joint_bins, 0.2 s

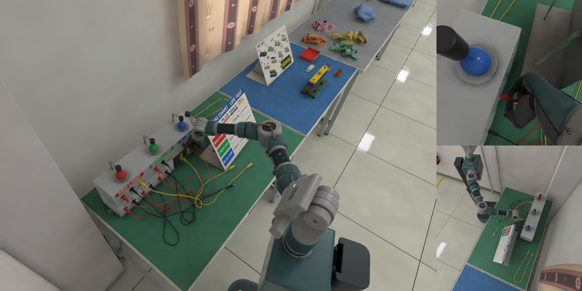R joints 79 65 -94 68 -101 60 -50, 615 -487 127, 53 38 -75, -26 -77 -58, 0, tips 15 36 105, 19 56 108, 6 45 63, -10 43 56, -22 42 51. Torso joints 746. Base. Camera 180 355 1249, 19 -62 -76, -94 -35 5

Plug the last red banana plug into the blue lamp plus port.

128 128 128 127 128 128 128 1 128 129 127 128 127 127 128 128 128 128 128 128 128 128 128 128 128 128 128
